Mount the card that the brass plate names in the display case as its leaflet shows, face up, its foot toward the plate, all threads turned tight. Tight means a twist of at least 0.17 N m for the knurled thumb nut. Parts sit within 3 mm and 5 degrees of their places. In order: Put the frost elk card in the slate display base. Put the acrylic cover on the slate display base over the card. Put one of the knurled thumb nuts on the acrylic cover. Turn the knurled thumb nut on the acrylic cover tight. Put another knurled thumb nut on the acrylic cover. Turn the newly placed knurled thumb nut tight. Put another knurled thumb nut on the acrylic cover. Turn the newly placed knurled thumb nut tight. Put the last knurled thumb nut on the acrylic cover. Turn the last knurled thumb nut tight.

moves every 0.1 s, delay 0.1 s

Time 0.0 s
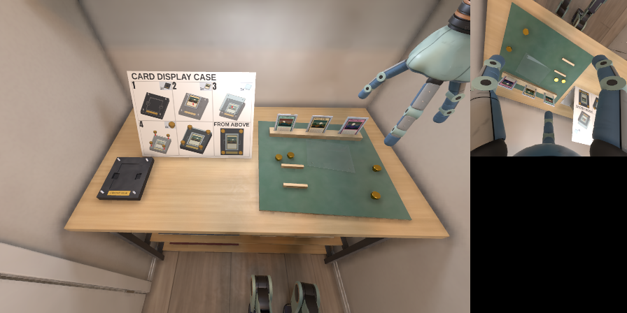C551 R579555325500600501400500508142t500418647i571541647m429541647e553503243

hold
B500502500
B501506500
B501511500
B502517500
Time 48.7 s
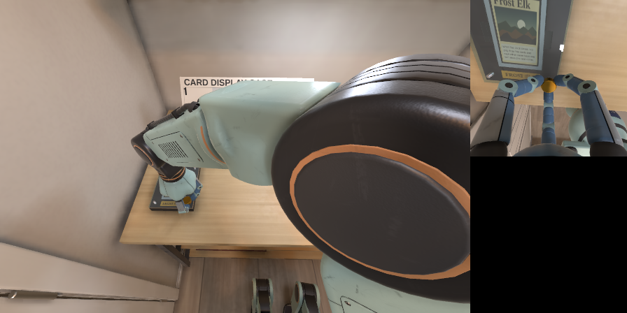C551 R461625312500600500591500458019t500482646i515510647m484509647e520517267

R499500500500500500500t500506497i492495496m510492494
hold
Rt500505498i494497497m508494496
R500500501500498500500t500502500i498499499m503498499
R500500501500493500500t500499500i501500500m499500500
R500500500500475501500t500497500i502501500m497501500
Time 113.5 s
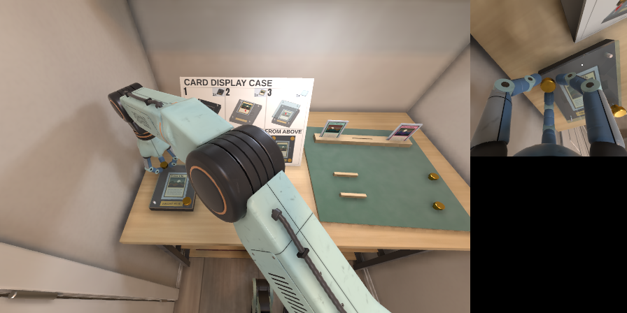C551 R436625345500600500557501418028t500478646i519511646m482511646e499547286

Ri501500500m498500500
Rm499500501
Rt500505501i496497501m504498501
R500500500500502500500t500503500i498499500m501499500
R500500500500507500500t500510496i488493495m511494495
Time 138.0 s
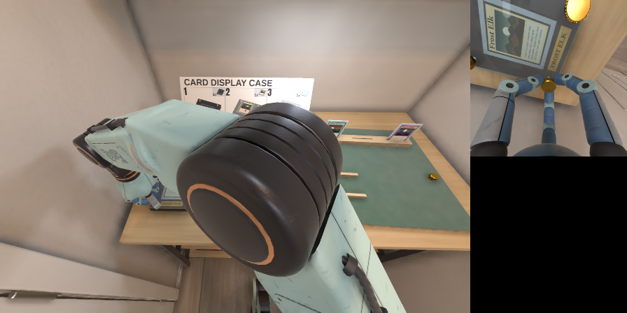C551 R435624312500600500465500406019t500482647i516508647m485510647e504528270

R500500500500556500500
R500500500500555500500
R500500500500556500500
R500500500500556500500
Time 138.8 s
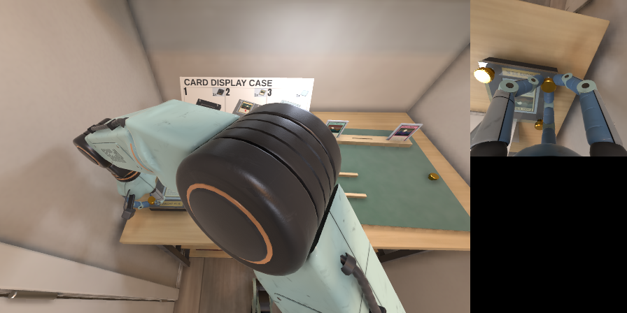C551 R435624312500600500411500546019t500482647i515508647m485510647e504528270

R500500500500555501500
R500500500500552500500
R500500500500533500500
hold
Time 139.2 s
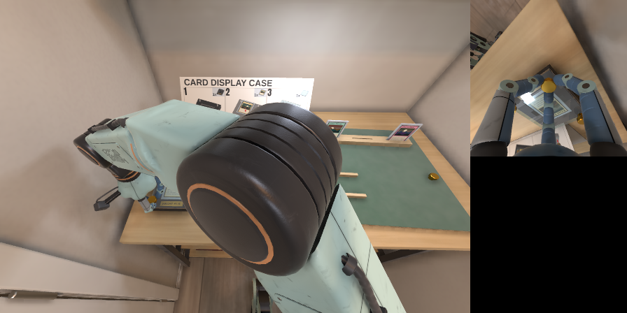C551 R435624312500600500473500596019t500482647i515509647m484509647e504528270

hold
hold
R500500500500498500500t500506498i493497497m506494497
R500500500500493500500t500499500i500499500m501500500
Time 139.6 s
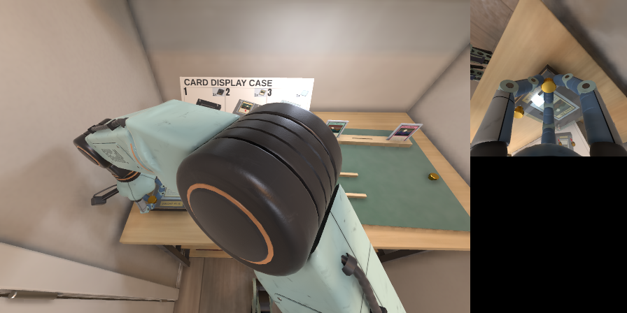C551 R435624312499600500483500599019t500482647i515509647m484509647e504528270

R500500500500475500500t500498500i502501500m498501500
R500500500500455500500t500496500i504502500m497502500
R500500500500446500500t500495499i504502499m496503499
R500500500500445500500
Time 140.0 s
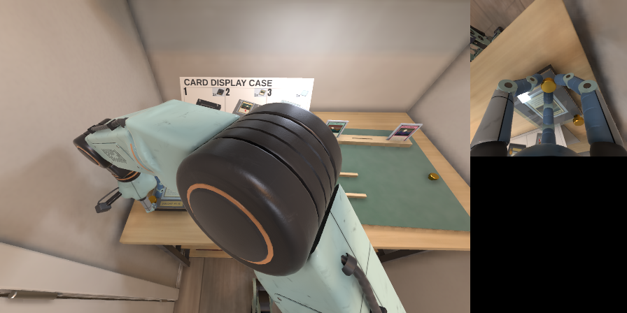C551 R435624312499600500448499585024t500480647i517510647m482510647e504528270

R500500500500444500500t500498500i502501500m498501500
R500500500500444500500
R500500500500444500500
R500500500500444500500
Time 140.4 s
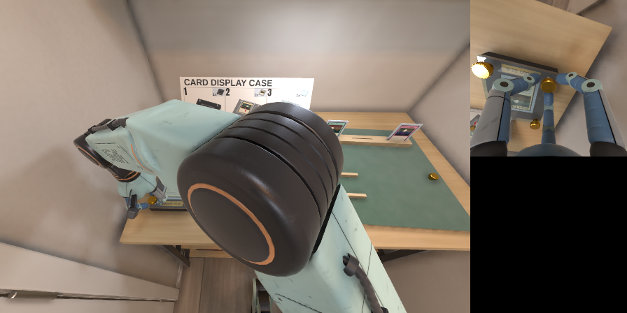C551 R435624312499600500402499518032t500476647i520512647m479512647e504528270

R500500500500445499500
R500499500500445499500m501500500
R500500500500445500500
R500500500500445500500
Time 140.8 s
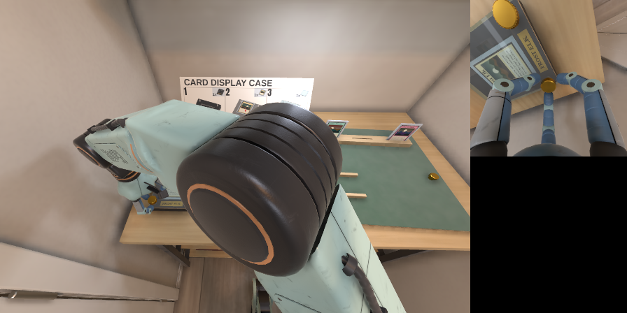C551 R435624312500600500422500437032t500476647i520512647m479512647e504528270

R500500500500445500500
R500500500500445499500
R500500500500445499500
R500500500499445500500
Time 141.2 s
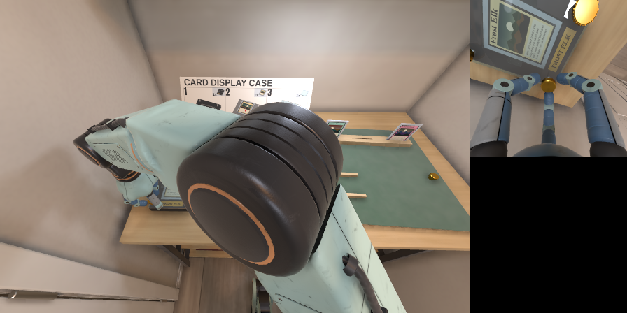C551 R435624312500600501495501400031t500476647i520512647m480512647e504528270

R500500500499444500500
R500500500500449500500
R500500499500468500500
hold
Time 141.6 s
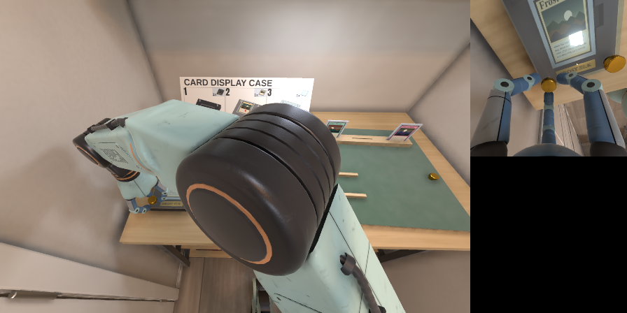C551 R435624312500600500569500428031t500476647i520512647m480512647e504528270

R500500500500498500500
hold
hold
R500500500500502500500t500506500i495497500m505497500
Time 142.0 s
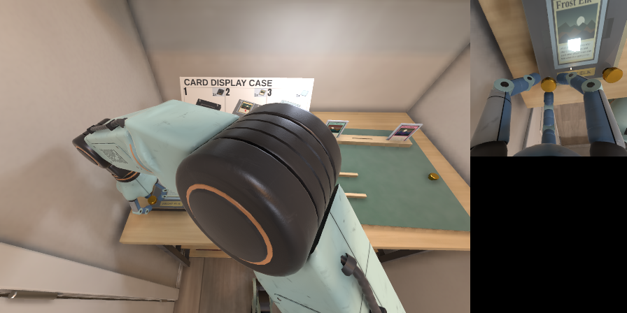C551 R435624312500600500577500436031t500476647i520512647m480512647e504528270

R500500500500508500500i491495500m509495500
R500500500501526500500t500506500i495497500m504497500
R500500500501545500500t500501500i499499500m505497500
R500500500500553501500t500505498i494498497m504496497
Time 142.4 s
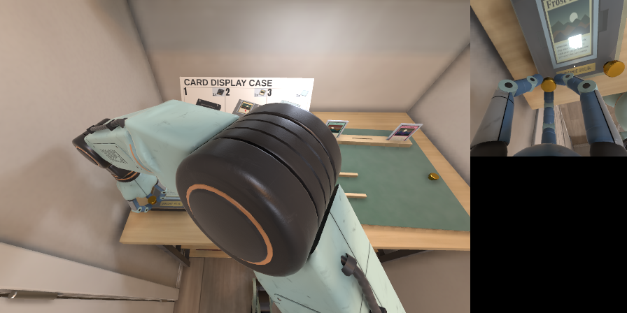C551 R435624312500600501563501422022t500481647i517509648m484510648e504528270

R500500500500555501500t500509496i489495494m509494495
R501500500500555500500t500512494i485493492m512492492
R500500500500554500500i487493493
R500499500500555500500t500511495
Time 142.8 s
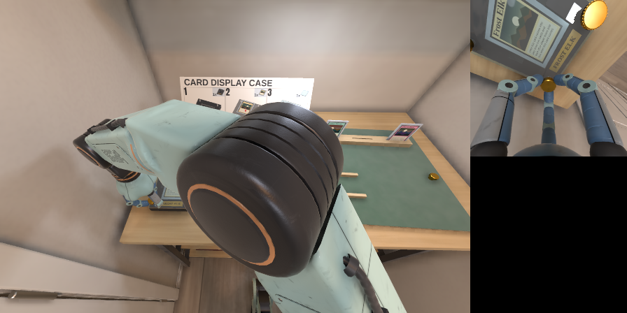C551 R435624312499600501485500401020t500481647i515509646m485509647e504528270

R500499500500556500500
R501499500500556500500
R501499499500555500500
R500499499500555500500
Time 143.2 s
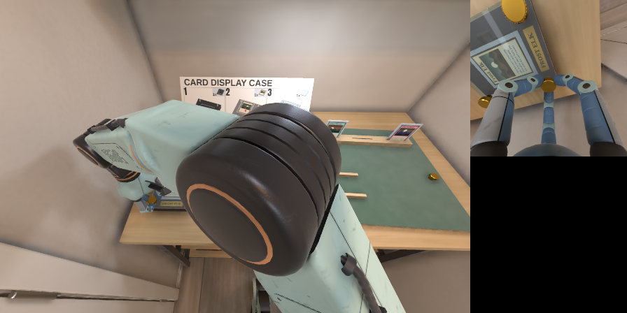C551 R435624312500600500416500445019t500482647i515509646m485509646e504528270

R500499499500555500500
R500499499500555500500
R500499499500556500500
R500499499500555500500
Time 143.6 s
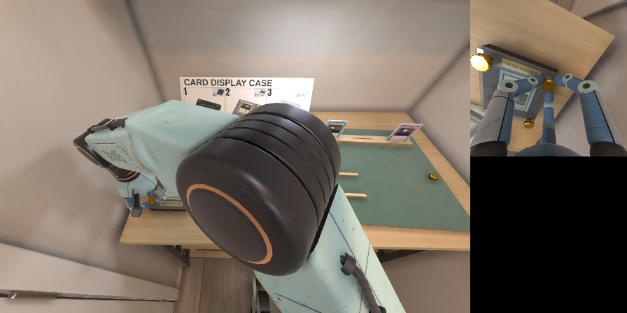C551 R435624312500600500404500526019t500482647i515509646m485509646e504528270

R500499499501555500500
R500499499501555500500
R500499499500551501500
R500499499500532501500
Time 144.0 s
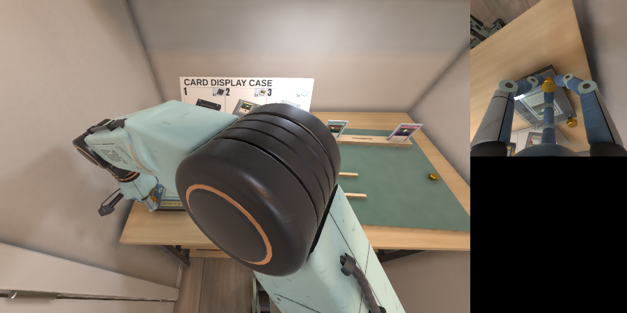C551 R435625312500600501455500589019t500482647i515510646m485509647e504528270

R500499499500511500500i489491494m512491493
hold
hold
R500499500500498500500t500507497i491493495m509493495
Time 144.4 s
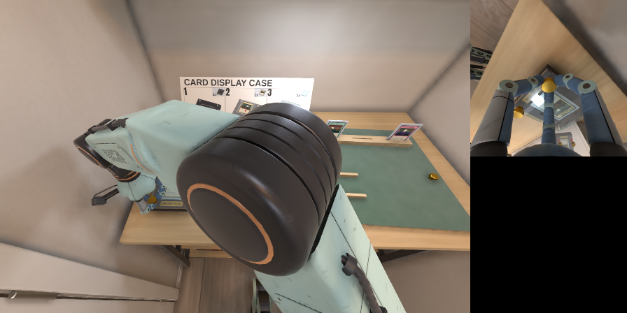C551 R435625312500600500483500599019t500482646i515510647m485509646e504528270

R500499500500493500500t500502499i497498499m503498499
R500499500500474500500t500499500i501501500m499501500
R500499500500454500500t500497500i503501500m497502500
R500500500500446500500t500496500i504502500m497503500
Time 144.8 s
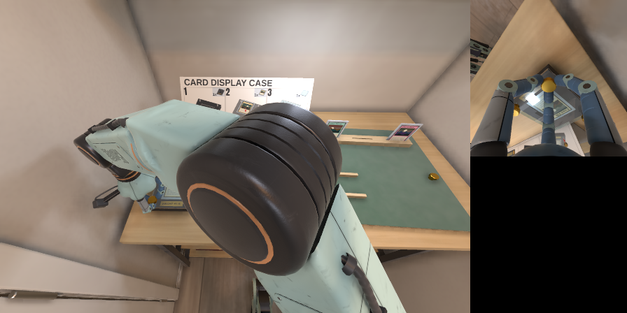C551 R435624312500600500465500594022t500481647i516511647m484509647e504528270

R500500501500445500500
R500500501500445500500i502501500m498501500
R500500500500446500500
R500500500500445499500m499500500
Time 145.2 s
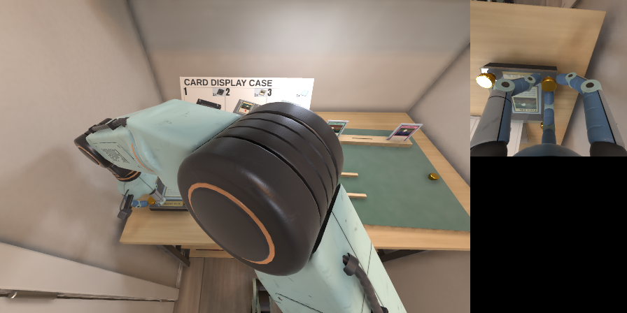C551 R435624312499600501407499537029t500477647i519512647m481512647e504528270

R500500500500444499500m499500500
R500500500499444500500
R500500500499444500500
R500500500500445500500
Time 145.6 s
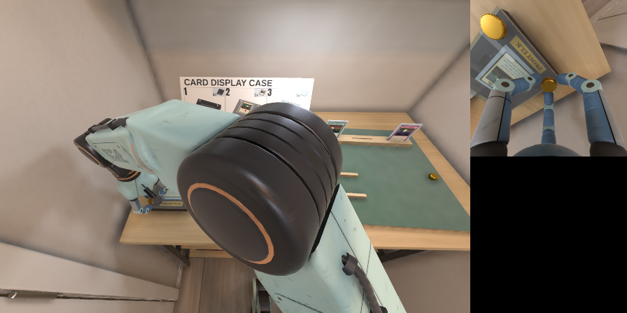C551 R435624312499600500410500455030t500477647i520512647m480512647e504528271

R500500499500446500500
R500500500500445499500
R500500500500445500500
R500500500500445500500
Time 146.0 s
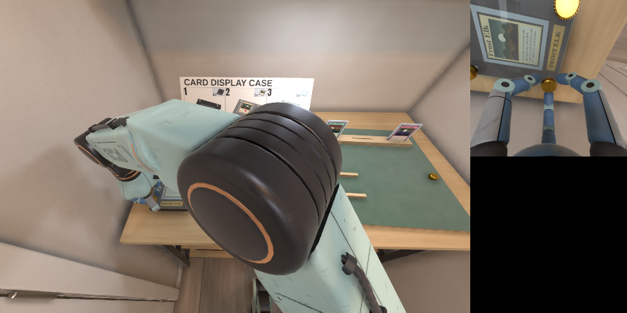C551 R435624312500600500474500403030t500477647i520512647m480512647e504528271

R501500500500445500500
R500500500500445500500
R500500500500449500500
R500499500500468500500
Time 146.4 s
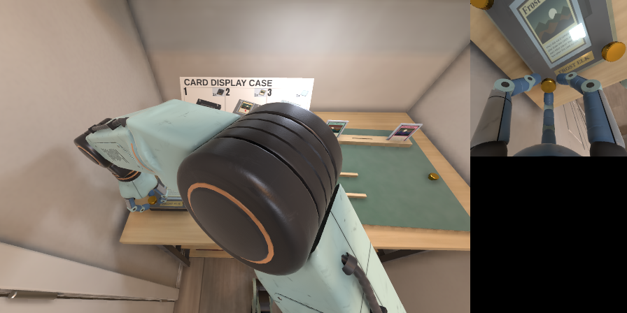C551 R435624312500600500555501416030t500477647i520512647m480512647e504528270

R500499500500489500500
R500500500
R500500500500500500500
hold
R500500500t500505500i496497500m505497500
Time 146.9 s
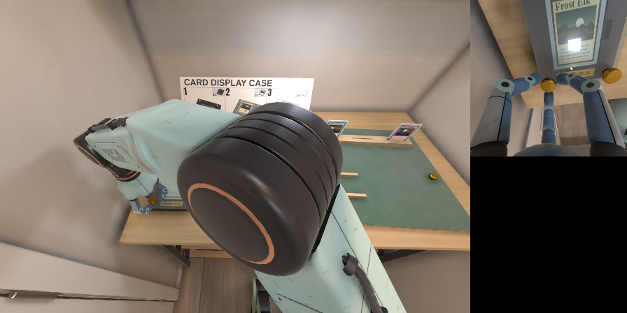C551 R435624312500600501577501436030t500477647i520512647m480512647e504528270

R500500500500502500500
R500500500500507500500t500506500i496497500m505497500
R500500500500526500500t500501500i495497500m501499500
R500500500500545500500t500502499i499499499m502498499
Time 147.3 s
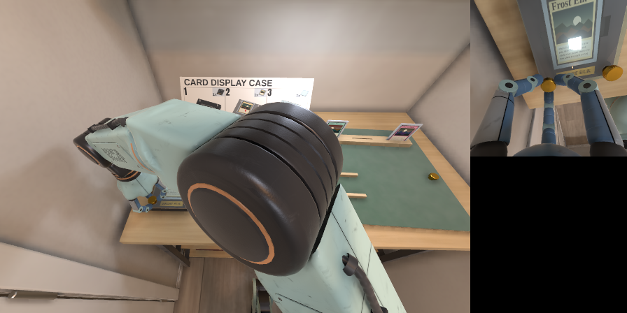C551 R435624312500600500570501428022t500481647i517510647m483510648e504528270

R500501500500554500500t500505498i494497497m507495497
R500501500501555500500t500509496i490495494m512492494
R500500500501555500500t500511495i486494493m514490492
R500500500500554500500
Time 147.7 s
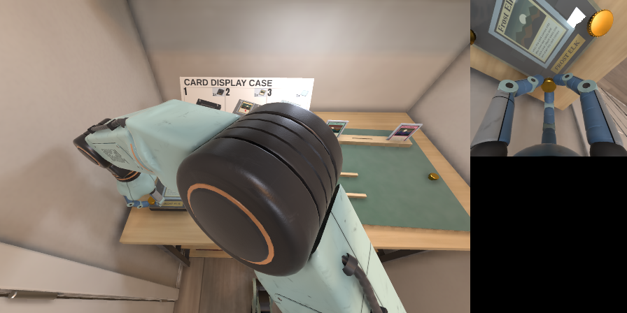C551 R435624312500600501496501400020t500482647i516508646m484510647e504528270

R500500501500556500500
R500500501500555500500
R500500500500555500500m512490493
R500500501501556500500
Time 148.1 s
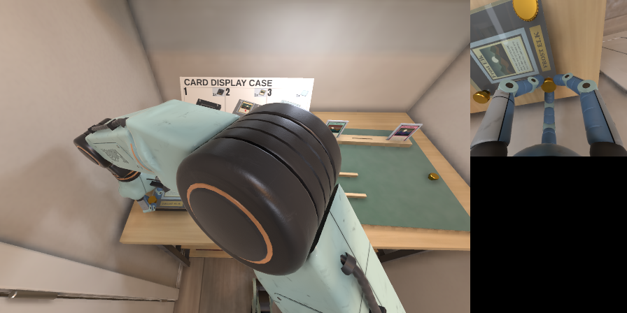C551 R435624312500600500423500437019t500483646i516508646m485510647e504528271

R500500501501555500500
R500500501500554501500
R500500501500554501500
R500500501500555500500
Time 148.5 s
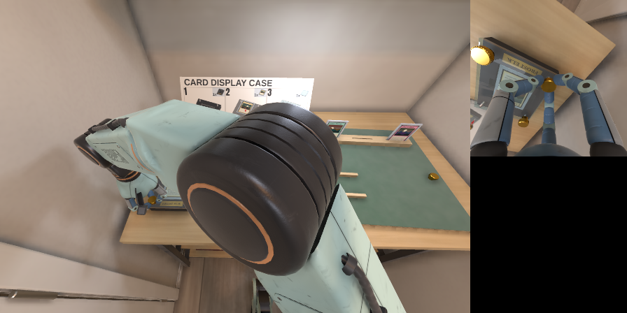C551 R435624312499600500401499515019t500483646i516508646m485510647e504528271

R500500501500555500500i486496494m512489493
R501500501500556500500
R501500501501556500500
R501500501501551500500
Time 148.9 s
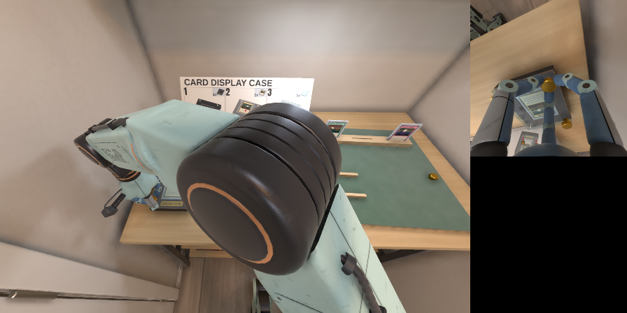C551 R435624312500600500446500584019t500483646i516508646m485510647e504528271

R501500501500532500500
hold
hold
hold
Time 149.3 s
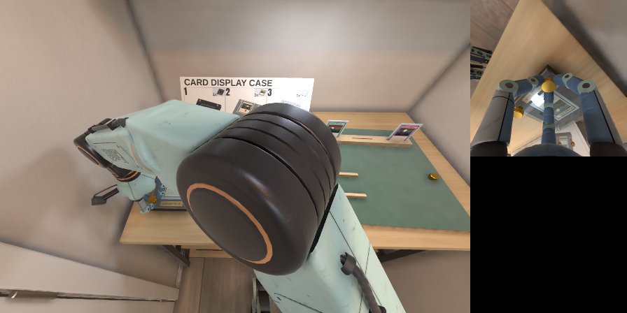C551 R435624312500600500482500598019t500482646i515508646m485509647e504528271

R500500500500500500500
hold
hold
hold
R501500501500498500500t500506498i492498497m508494496
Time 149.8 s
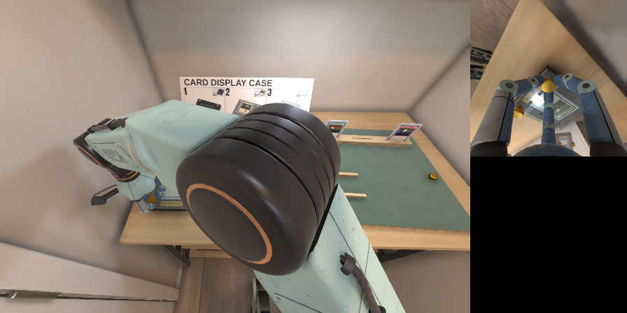C551 R435624312500600500483500598019t500483646i515508646m484509647e504528271

R501500501500493500500t500501500i499500500m501499500
R501500501500474500500t500498500i501501500m498501500
R501500501500455500500t500496500i503502500m497502500
R501500500500446500500t500496499i504502499m496503499
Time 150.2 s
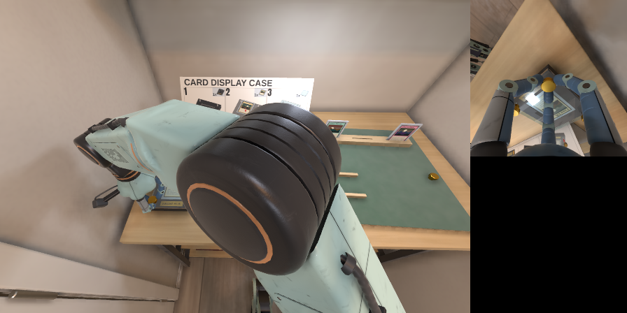C551 R435624312500600500465500594022t500481647i516509647m483509647e504528271

R500500499500444500500m497502500
R500500500500445500500
R500500500500445500500i501500500
R500500500500444500500
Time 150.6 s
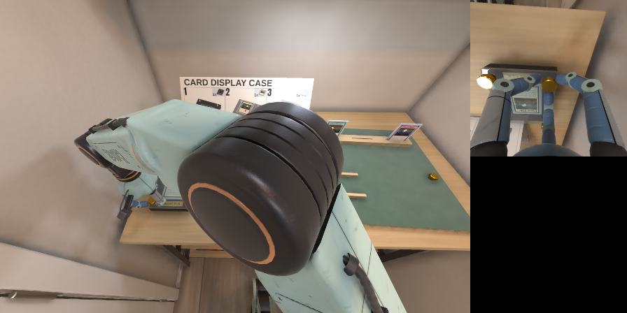C551 R436624312499600500407499538030t500477646i520511646m480512647e504528270

R500500500500445500500
R500500500500445500500
R499500500500446499500
R499500500500445499500i500501501
